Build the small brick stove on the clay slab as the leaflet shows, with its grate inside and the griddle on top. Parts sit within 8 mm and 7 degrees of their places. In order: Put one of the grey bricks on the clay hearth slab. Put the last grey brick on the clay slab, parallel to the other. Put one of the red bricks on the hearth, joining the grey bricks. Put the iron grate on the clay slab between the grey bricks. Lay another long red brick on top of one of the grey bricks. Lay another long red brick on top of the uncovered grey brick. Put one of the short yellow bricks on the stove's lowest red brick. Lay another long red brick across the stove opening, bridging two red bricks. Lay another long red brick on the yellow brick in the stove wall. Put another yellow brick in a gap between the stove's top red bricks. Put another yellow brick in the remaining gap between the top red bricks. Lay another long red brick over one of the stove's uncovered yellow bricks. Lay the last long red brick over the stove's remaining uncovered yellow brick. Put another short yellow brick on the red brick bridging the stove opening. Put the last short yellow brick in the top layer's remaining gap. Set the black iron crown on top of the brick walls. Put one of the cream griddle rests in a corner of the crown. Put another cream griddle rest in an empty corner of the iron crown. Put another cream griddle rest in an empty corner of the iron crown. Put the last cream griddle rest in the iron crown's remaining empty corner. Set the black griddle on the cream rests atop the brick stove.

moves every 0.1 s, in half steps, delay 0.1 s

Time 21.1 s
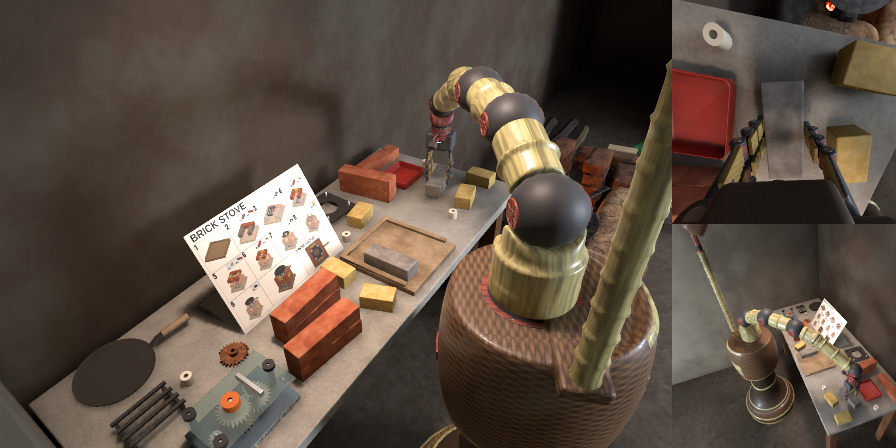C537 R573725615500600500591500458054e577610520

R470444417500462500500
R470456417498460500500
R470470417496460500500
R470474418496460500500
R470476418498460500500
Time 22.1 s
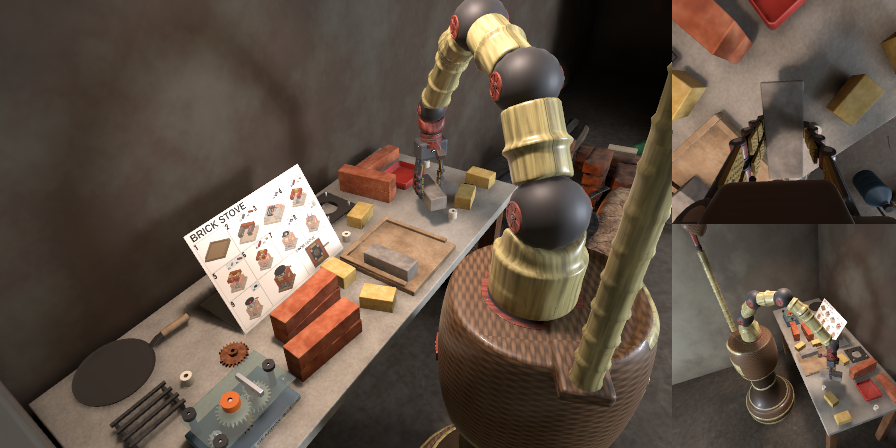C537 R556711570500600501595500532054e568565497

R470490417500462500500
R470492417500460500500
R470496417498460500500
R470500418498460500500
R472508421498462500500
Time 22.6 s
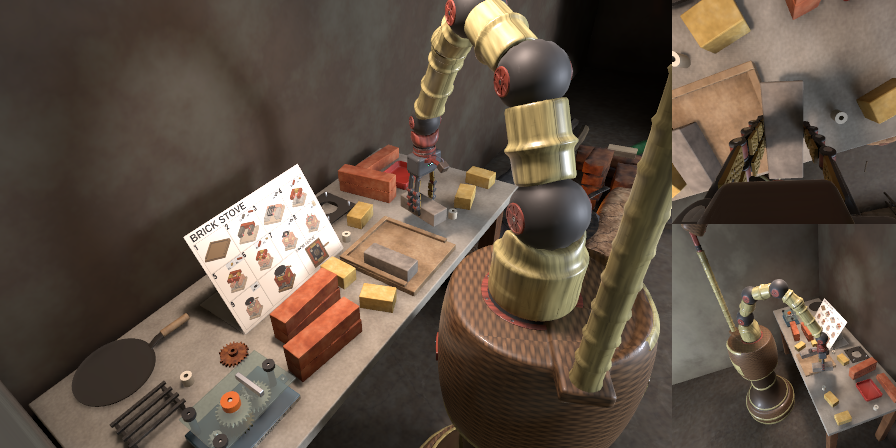C537 R548711548500600501577499564054e563557488

R475514427498466500500
R482522442498474500500
R488526461500482500500
R496516479
R499500494500498502500
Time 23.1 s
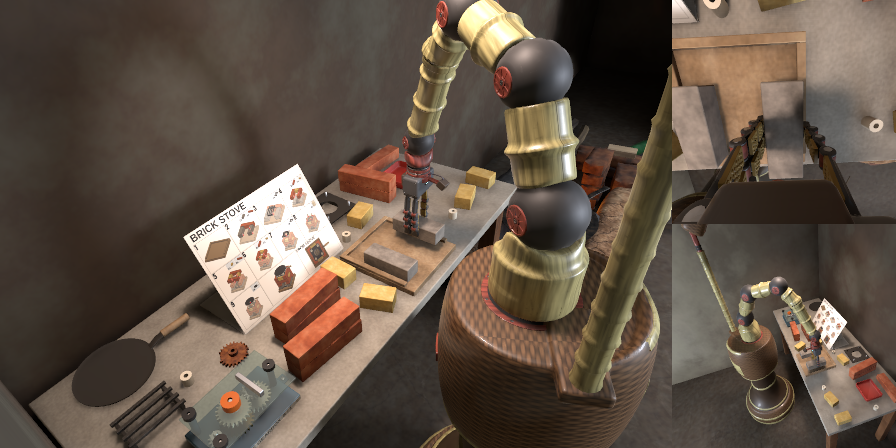C537 R544719536501600501562499579054e559558485

Re497500514
R502492498
hold
hold
R500498498498500496500
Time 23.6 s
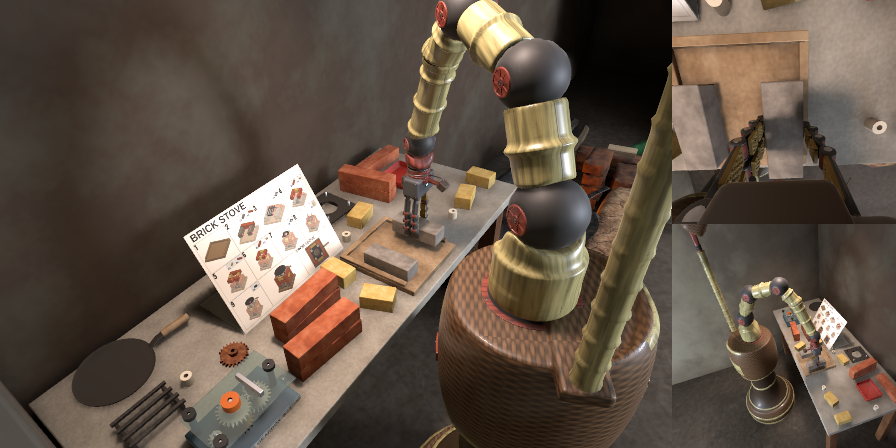C537 R544718536500600500562500579054e559558486

R500504496497500494500
R500514496
R500520498
R502518498
R502510498
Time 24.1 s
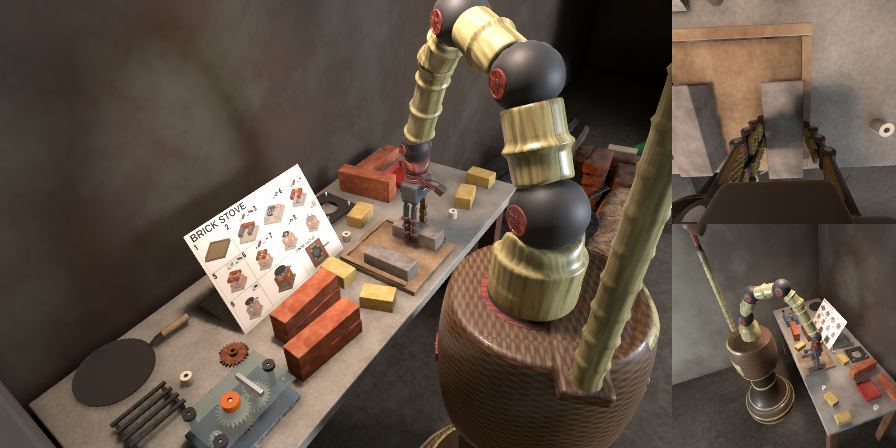C537 R544724535503600499562499579054e557562489

R502500498
hold
hold
R502502496498500498524
hold
hold
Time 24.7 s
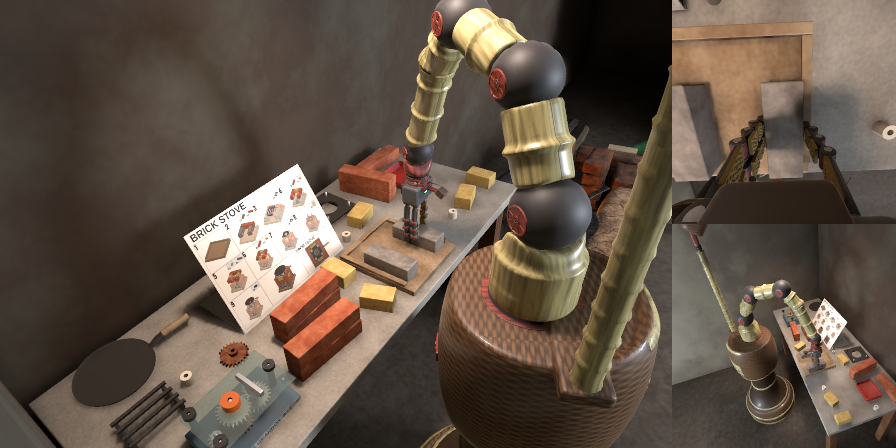C537 R544724536501600500562500579054e557562489

hold
R500496498
hold
hold
hold
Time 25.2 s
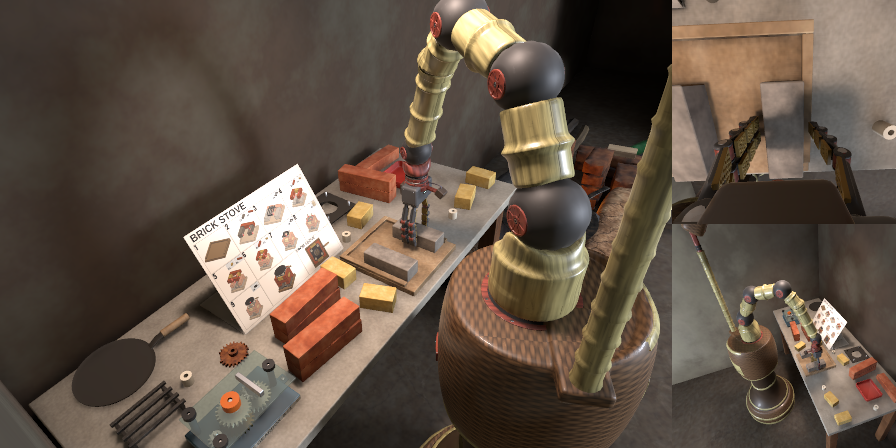C537 R544725535502600499562500579078e557563490

R502492498
R500468498
R497442494500502500500
R478422478502512500500
R458422459500524500500
R441432446500534500500
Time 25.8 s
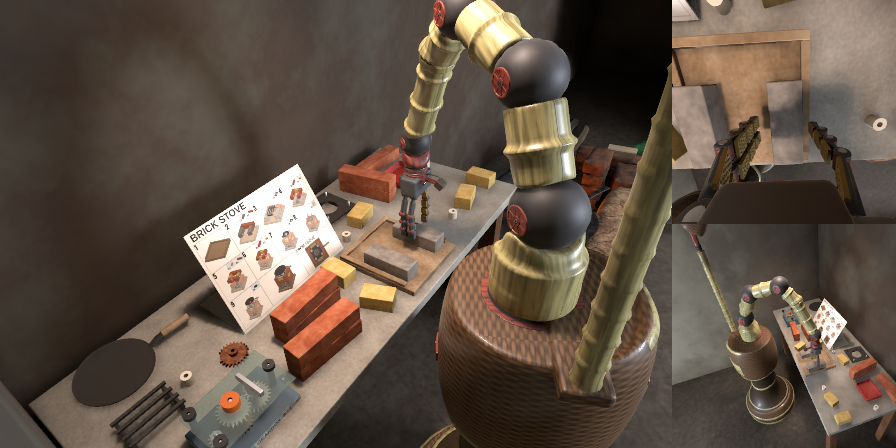C537 R542715534502600499564499576078e557555484

R434450441500538500500
R430462438500540502500
R432468437498540502500
R432472437498538502500
R432476437500538502500
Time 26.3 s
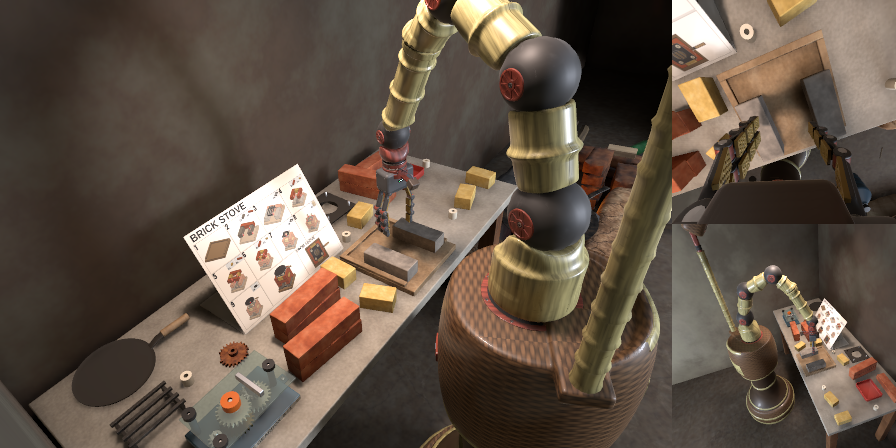C537 R525703519502600499586499551078e550545470

R430478438500540502500
R432482437500540502500
R432484437500538502500
R432486437500538502500
R430488436500540502500
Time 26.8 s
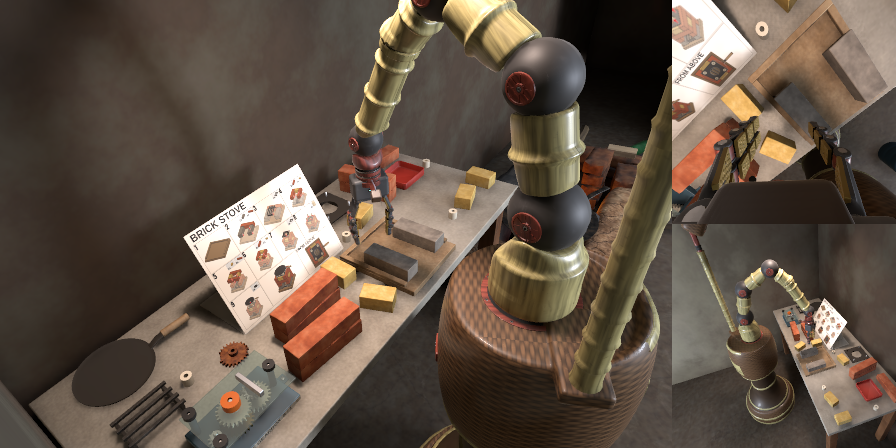C537 R507698502501600500598499518078e542541458

R430490438500540502500
R432492439500538502500
R432494439500538502500
R432496437500538502500
R432500437500540502500
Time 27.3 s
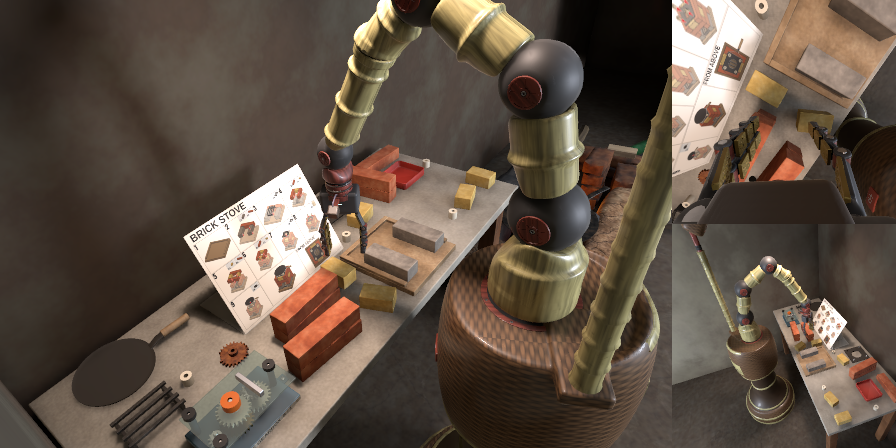C537 R488696486501600500598499482078e533540449

R432504437500540502500
R432508439500538502500
R438512443500534502500
R445518450498532502500
R460526460498526502500
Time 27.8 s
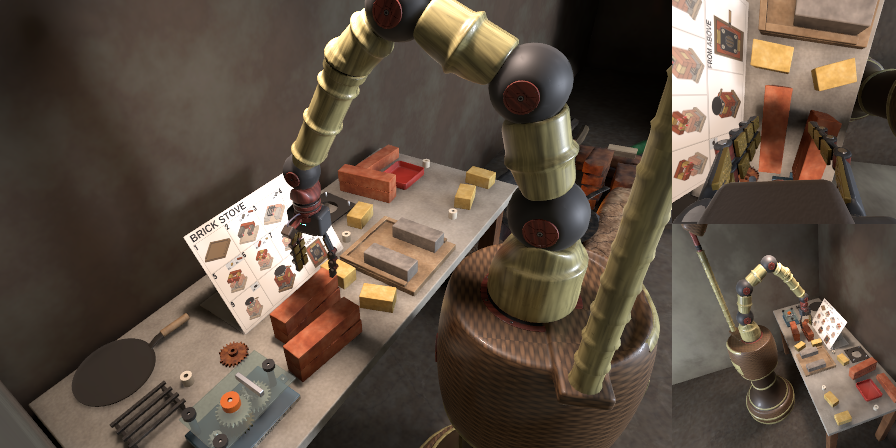C537 R470698470501600501587500450078e523543441

R473530473500516502500
R487520487500508502500
hold
hold
hold
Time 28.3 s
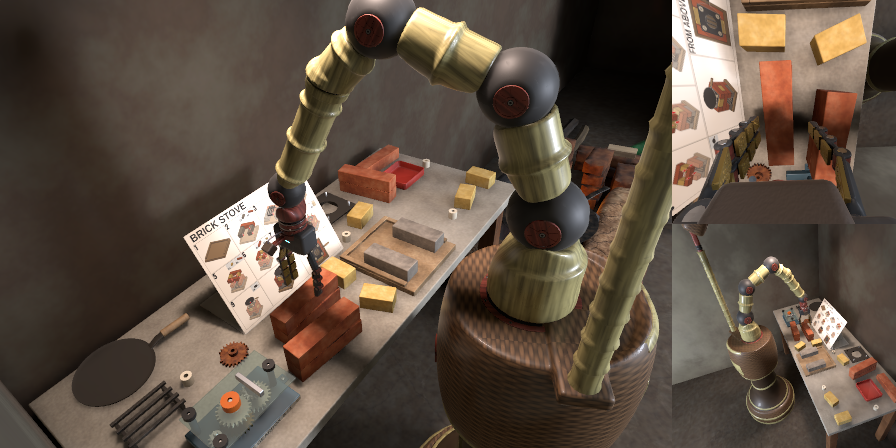C537 R463704464500600500579500438078e517547440

hold
hold
hold
R502498502
hold
hold
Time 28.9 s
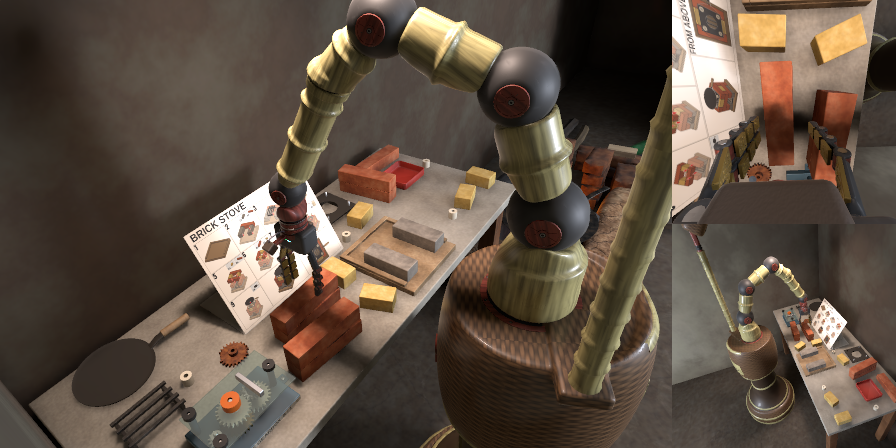C537 R463704465500600500579500439078e517548440

hold
R497508506
R493524513
R495542512500498500500
R498550504
R502546498
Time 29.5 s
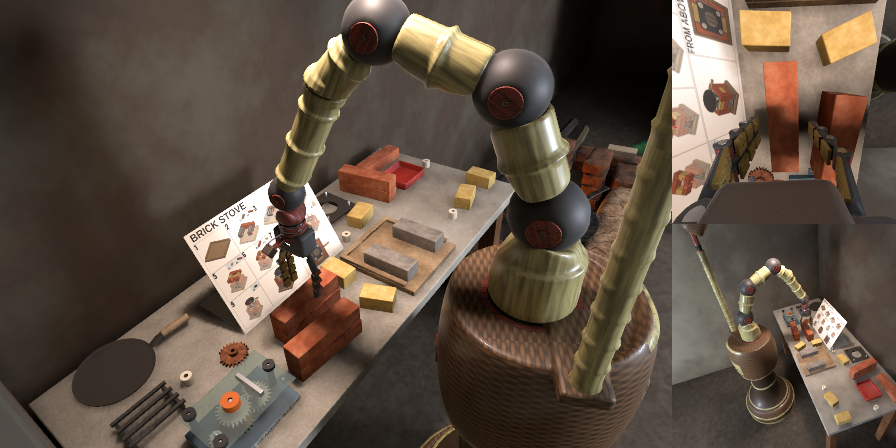C537 R462709467500600500579500439078e514552442

R502532500
R504516500
hold
hold
hold
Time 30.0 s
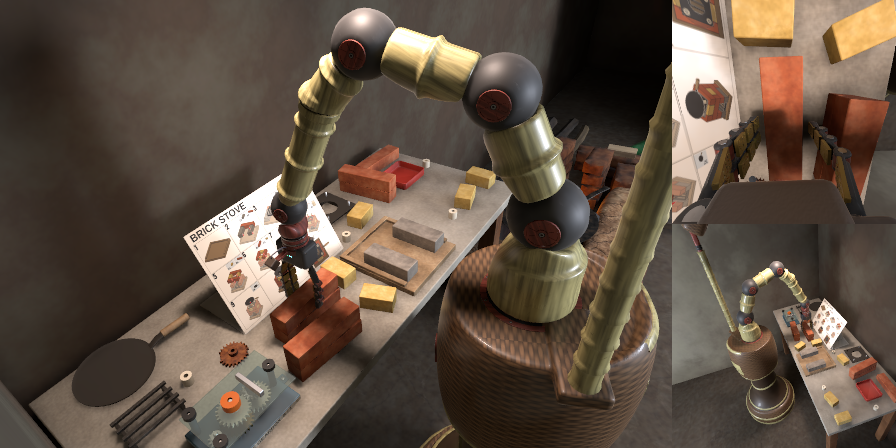C537 R462717467500600500579500439078e510557444

hold
R502498498500500500462
hold
hold
hold
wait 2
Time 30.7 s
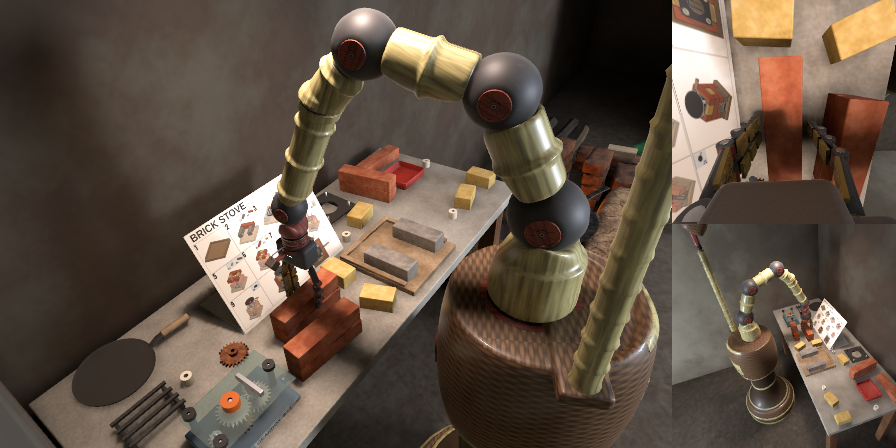C537 R462717467500600500579500439072e510557444

hold
hold
hold
hold
hold
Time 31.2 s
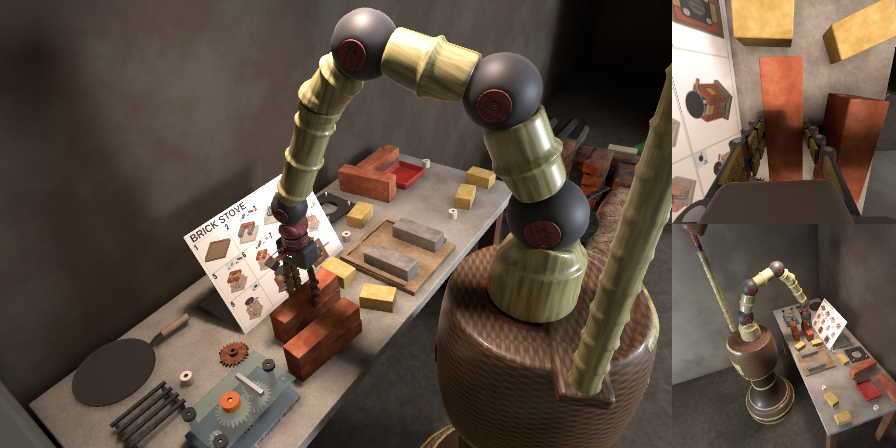C537 R462717467500600500579500439054e510557444

hold
R502494500
R507478507
R516460520
R531448547
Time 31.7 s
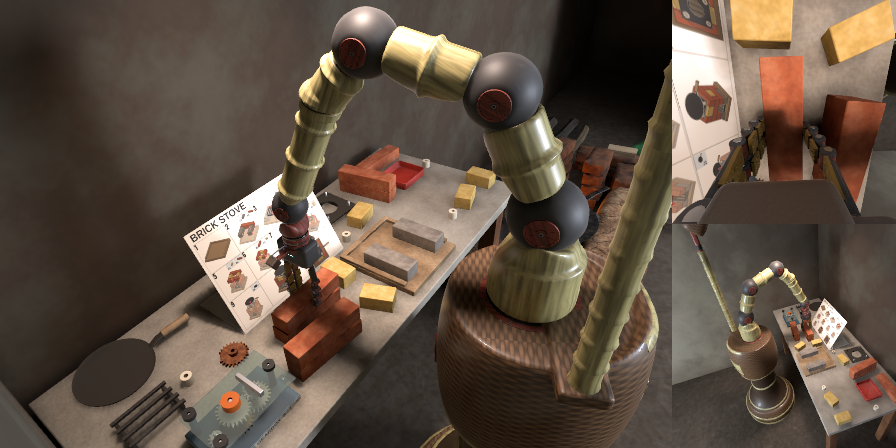C537 R463716467501600500579500439054e511556444

R551444574
R563456589
R565466593500502500500
R565476593
R565480593
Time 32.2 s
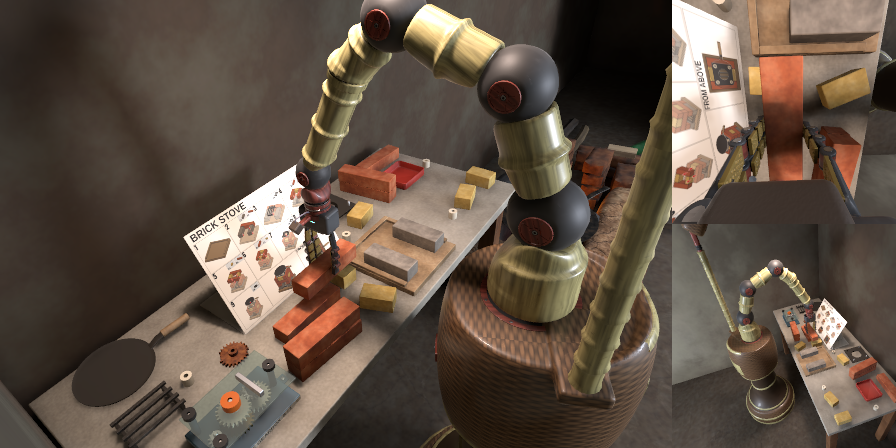C537 R477707488500600499579500439054e522549452

R567482595
R567482595
R567486595
R567490593
R565492591
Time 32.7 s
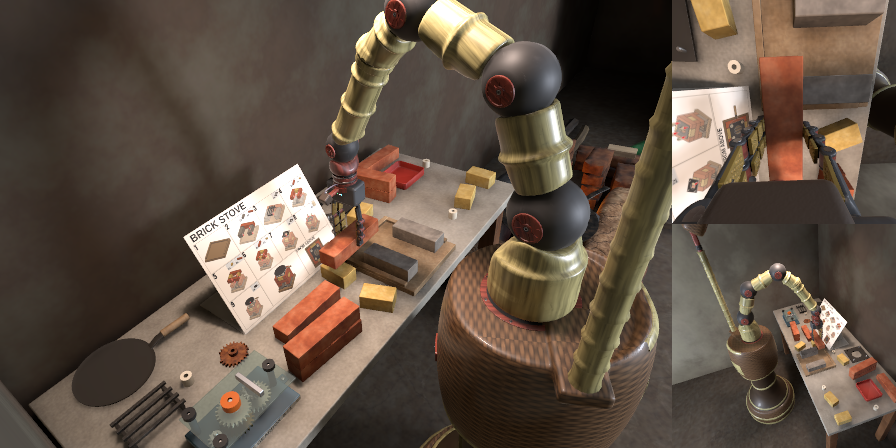C537 R497705515500600499579500439054e535550468

R561494589
R556500578
R547504567
R535512552
R524518537
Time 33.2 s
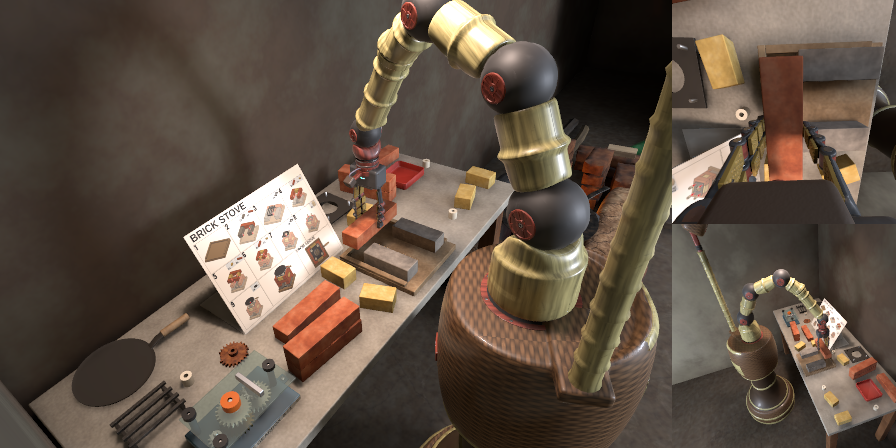C537 R509707534500600499579500439054e541554477

R514510518
hold
R500488500
hold
hold
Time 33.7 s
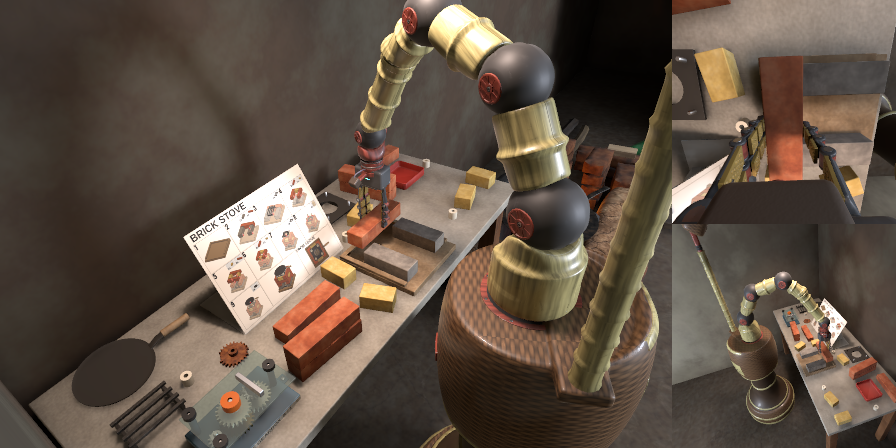C537 R512710537500600500579500439054e543557481

hold
R500496500498502502500
R500504498498502504500
R500522498498502502500
R502536498
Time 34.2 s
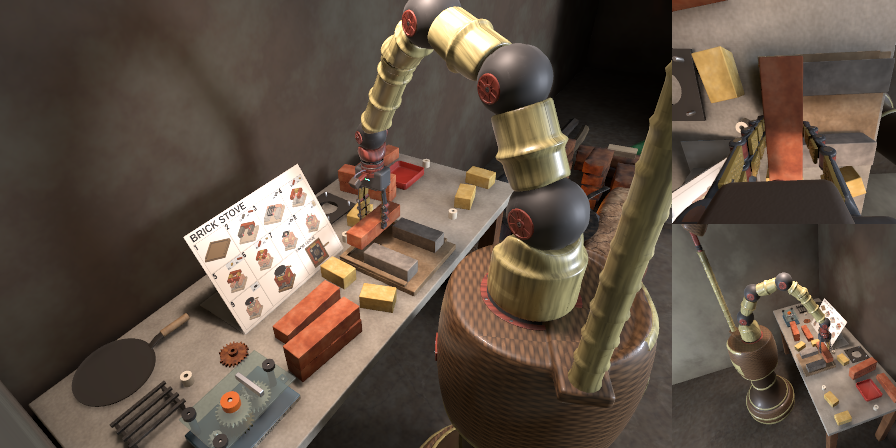C537 R511712538499600499578500438054e543558482

R502540496
R500530498
R500520498
R502512496
R502502496
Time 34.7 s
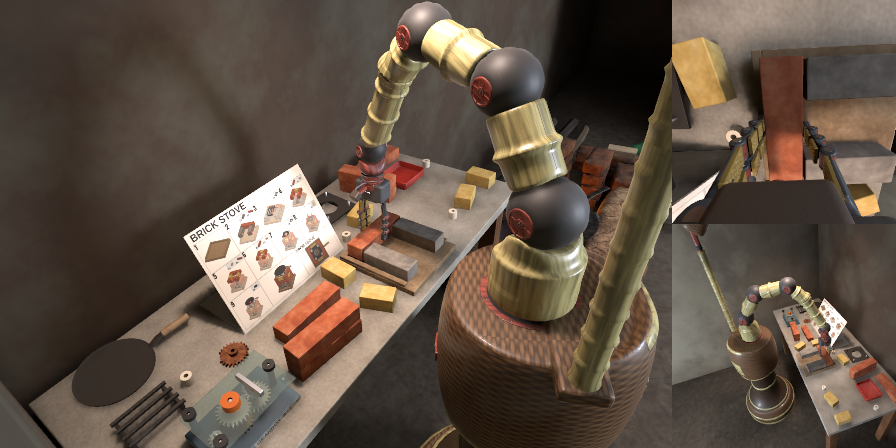C537 R511723538499600499578500438054e540566487

hold
hold
R500500498498500502524
hold
hold
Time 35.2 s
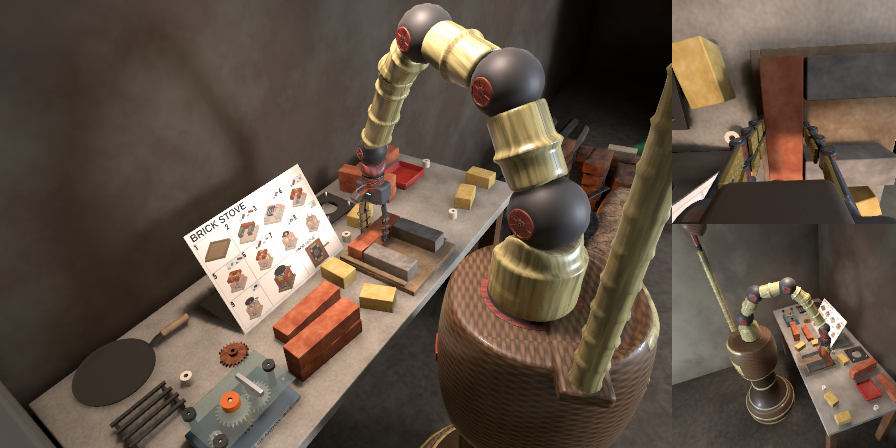C537 R512723537499600499578500438054e540567487

hold
R502498498500500500500
hold
hold
hold
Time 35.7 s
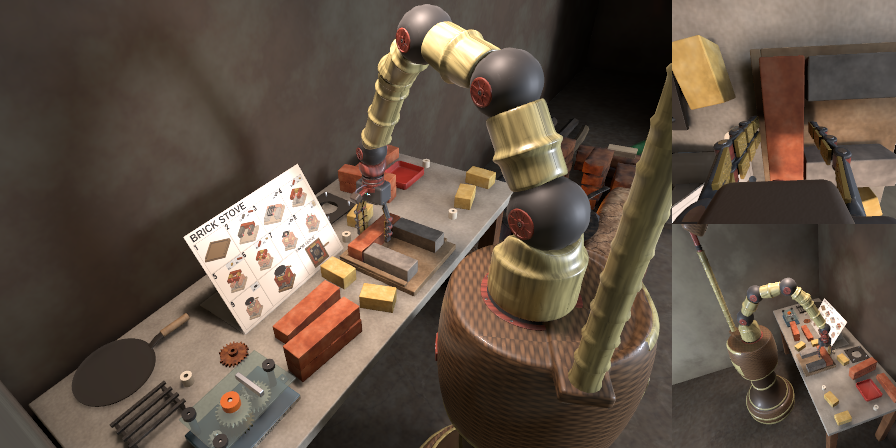C537 R511724537499600498578500438078e540567487

R502492498
R502478498
R502460498
R500446498
R502446496
R500464498
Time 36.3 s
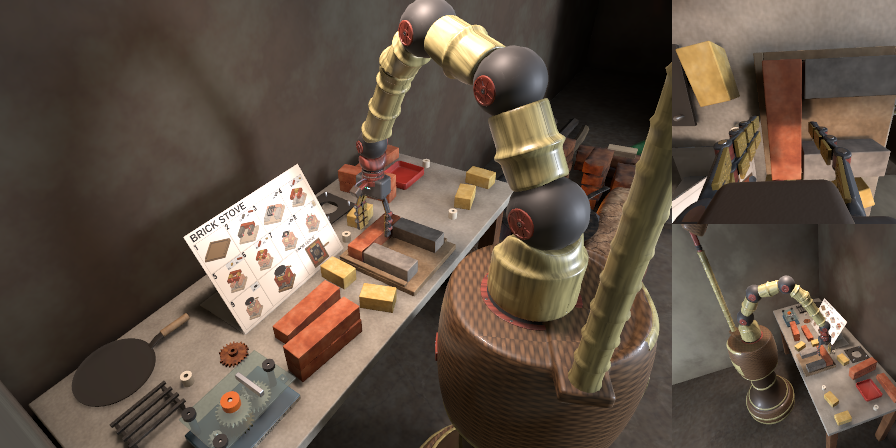C537 R511716537499600499578500438078e542561484

hold
hold
hold
hold
hold
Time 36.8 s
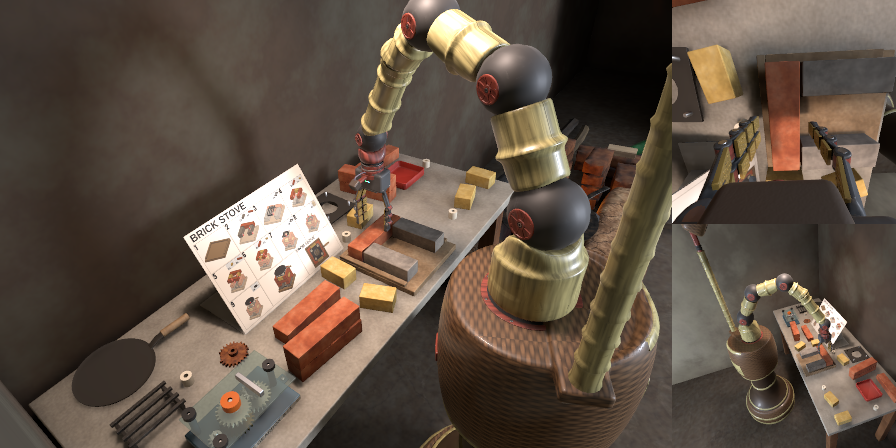C537 R511714537499600498578500438078e542560483

R502494496
R502494496
R502494496
hold
hold
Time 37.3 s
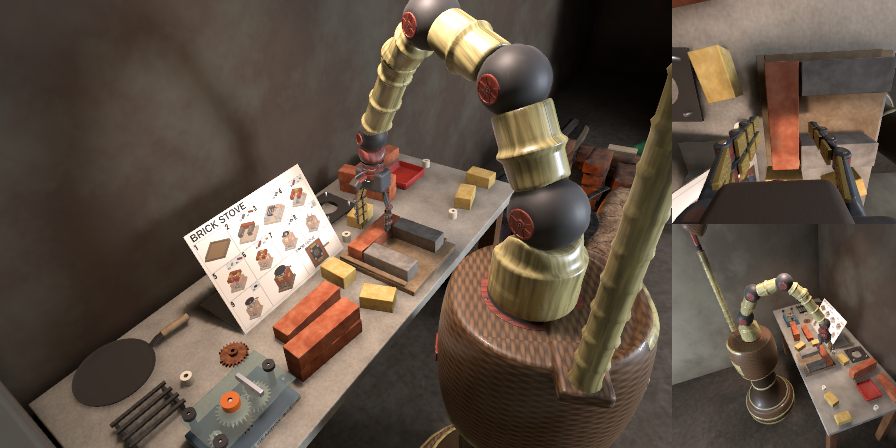C537 R512713537499600498578500438078e542559483

hold
R490476485500500500461
R477456471
R453454449
R435466427
R424478416
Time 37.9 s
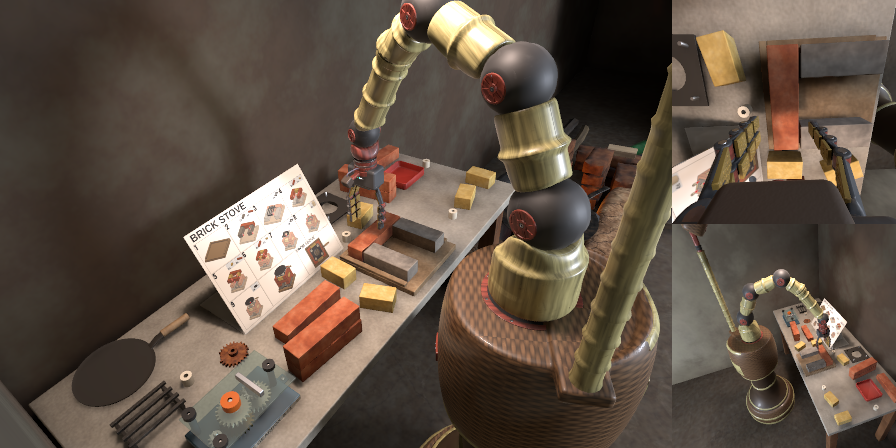C537 R505706529499600499578500438077e541554477

R422484418
R424488418
R424490416
R422492416500500502500
R422492416
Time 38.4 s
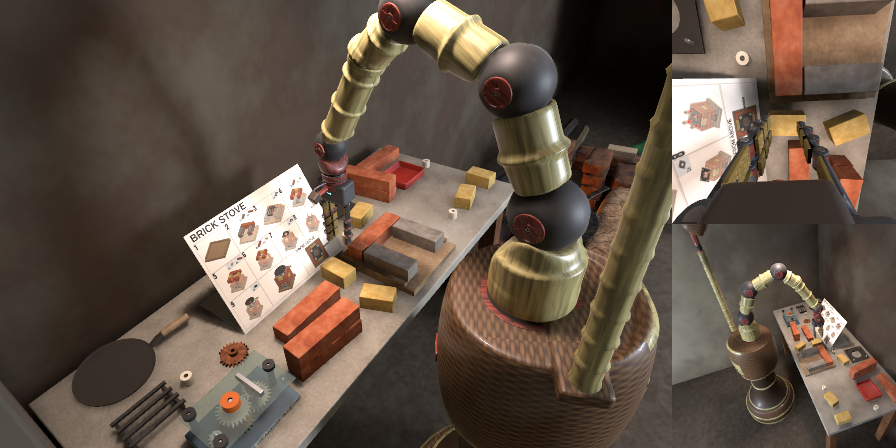C537 R482703506499600499578500438039e528550462

R422494416
R420496415
R420498415500500500500
R422496416
R422498416
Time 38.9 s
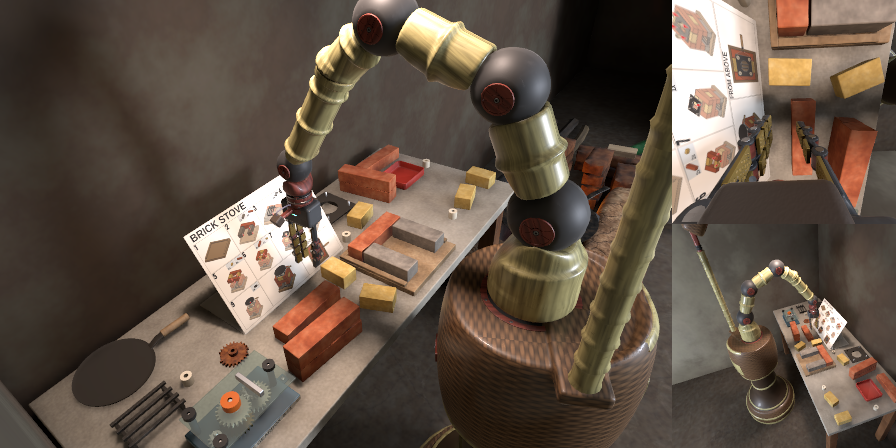C537 R463703486500600500578500438039e519551452

R422498416
R422500416
R420500415
R420502415
R422502416
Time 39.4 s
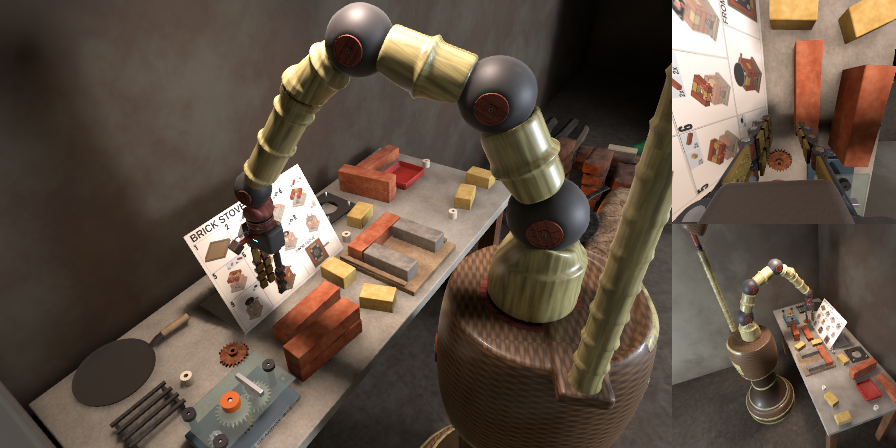C537 R442704463500600500578500438039e508554440

R424502418
R422502418
R422504418
R424506418
R424506420500500502500
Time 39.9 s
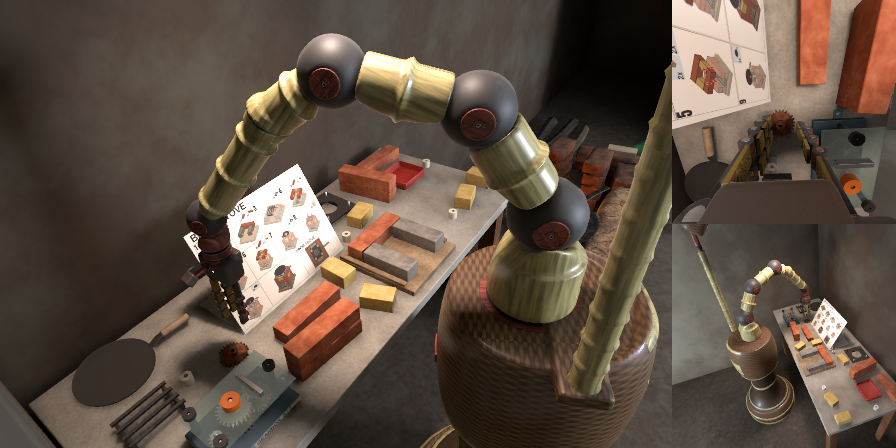C537 R421705441500600500578500438039e497561428

R424508420
R422508420
R424510420
R424512420500500502500
R424512420
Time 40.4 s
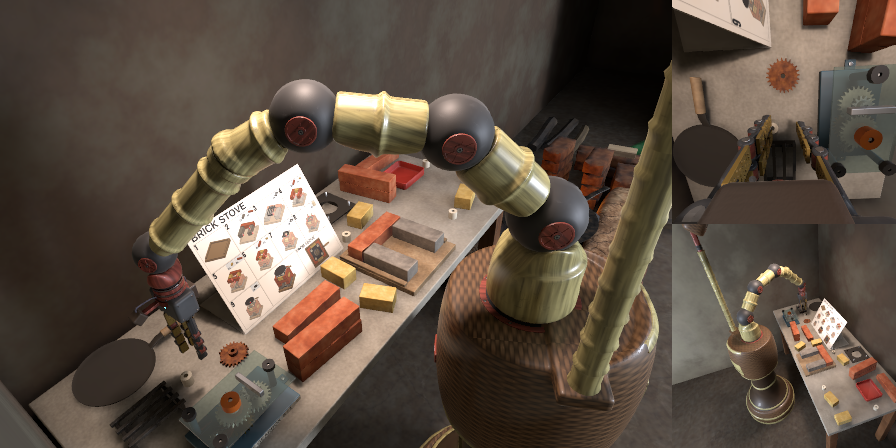C537 R401708419500600500578500438039e486573416

R428514422
R431516427
R440520435
R447520446
R460524460
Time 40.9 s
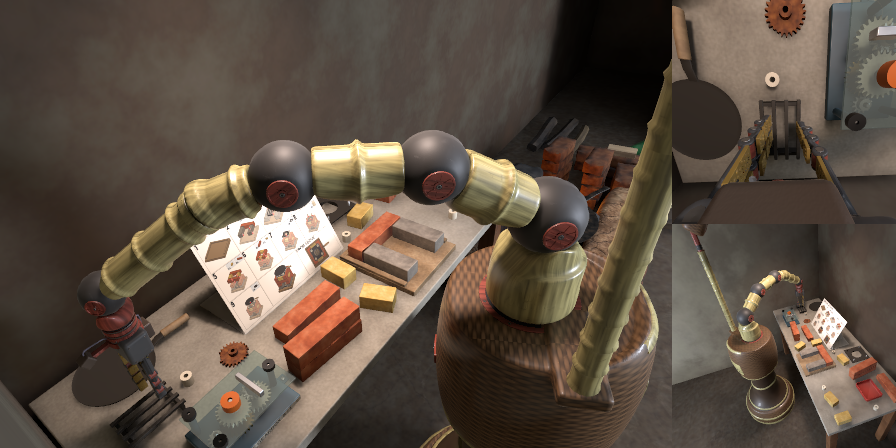C537 R381714398501600501578500438039e475596404

R473526471
R490518485
hold
R502494502
R504494502500500500500
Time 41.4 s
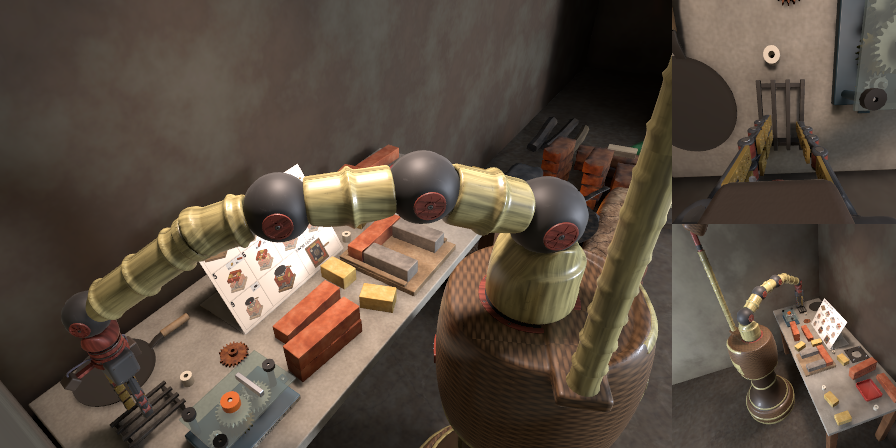C537 R377718394500600500578500438039e473603402

hold
hold
hold
hold
R504494504
R503494506
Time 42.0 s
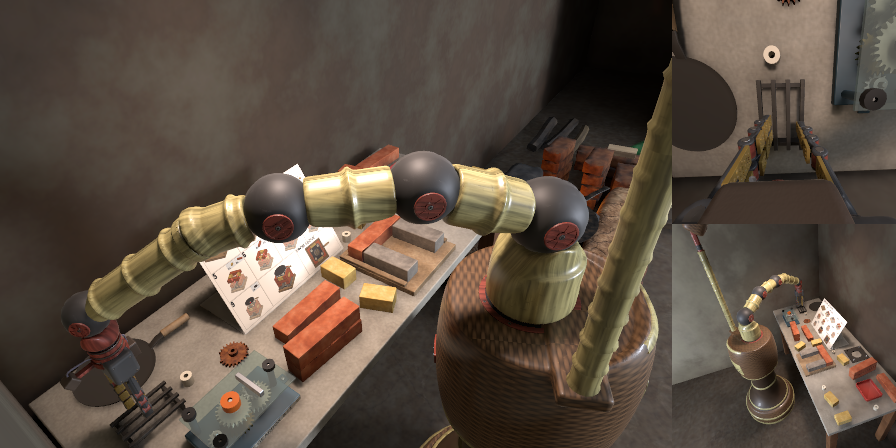C537 R377719394500600500578500438039e472604402

hold
hold
hold
R507510507500502500500
R507524511500504500500
R507534509
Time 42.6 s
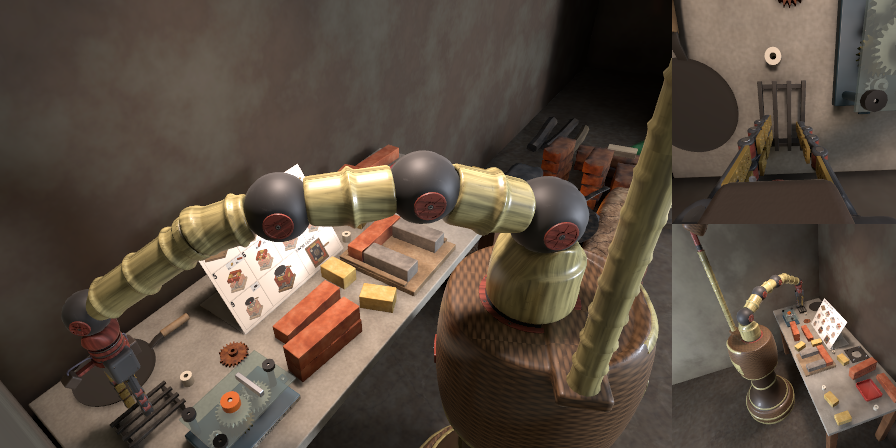C537 R377719395500600500578500437039e472604402

R504530504
R504524500500500502500
R502516500
R504508500
hold
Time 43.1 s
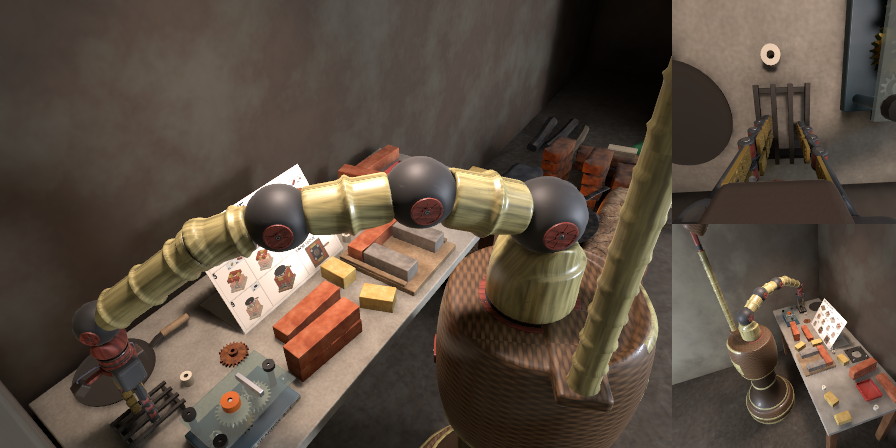C537 R377727396500600500577500436039e472609402

hold
hold
R504496502500500500480
hold
hold
R504494500
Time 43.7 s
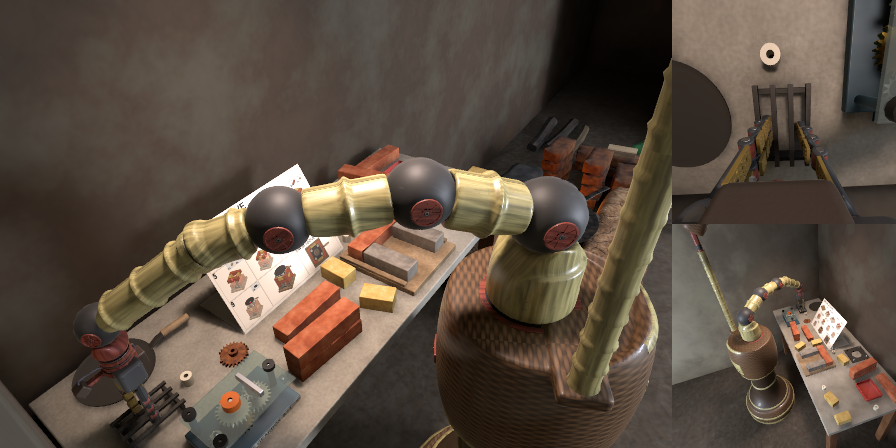C537 R377728396500600501577500436039e472610403

hold
hold
hold
hold
hold
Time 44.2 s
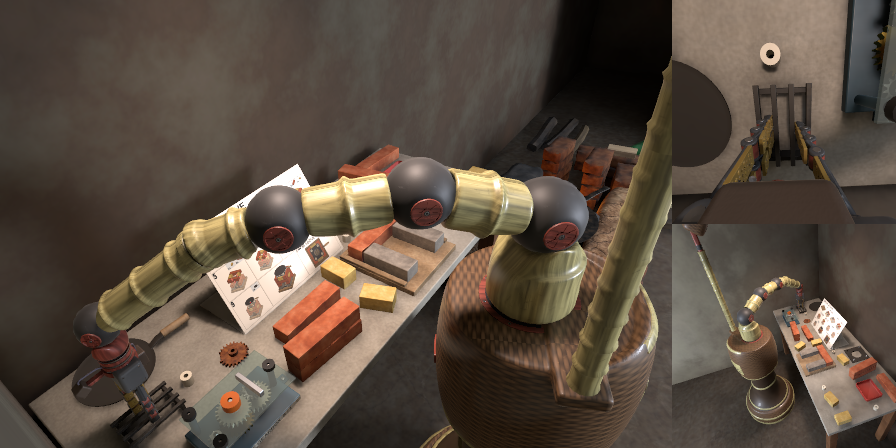C537 R377728396500600501577500436033e472610402

hold
R504484502
R506462503
R511432509500498502500
R526410521500494502500
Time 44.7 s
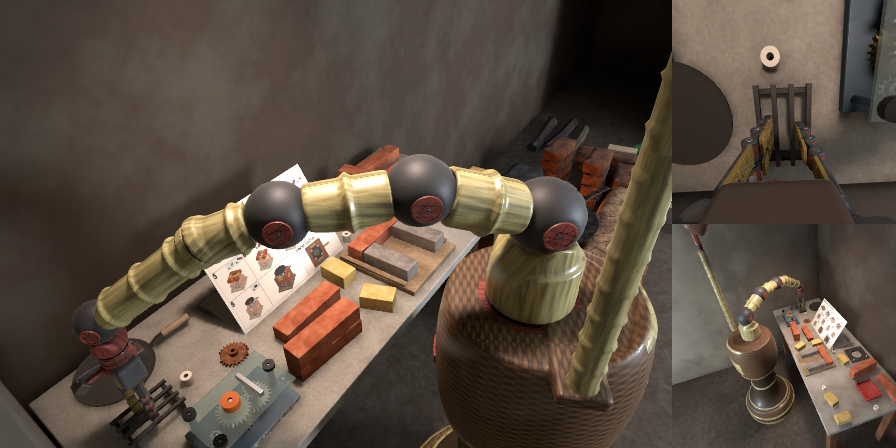C537 R378724396500600501577500437033e472607403

R545404535498488500500
R561412549498482498500
R570428558500480498500
R578444562500478498500
R584454565500476498500
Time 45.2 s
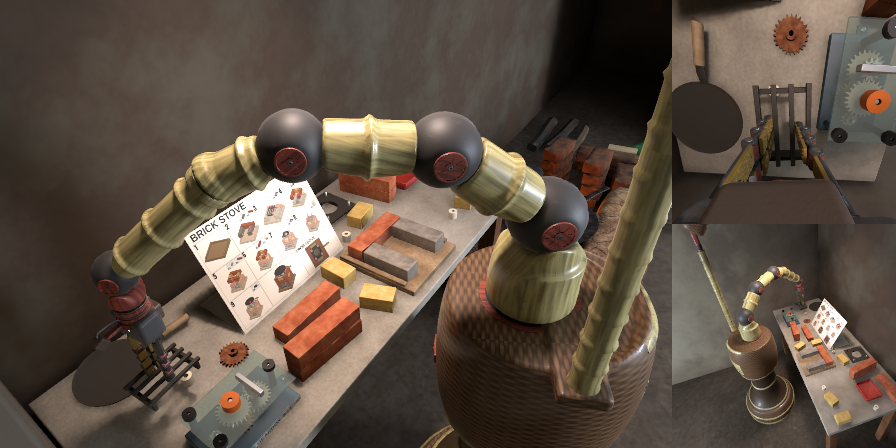C537 R393703409499600500586501450033e483576410

R586460567500476498500
R587466569500476498500
R587472569500474498500
R589478570500474498500
R589480570502474498500
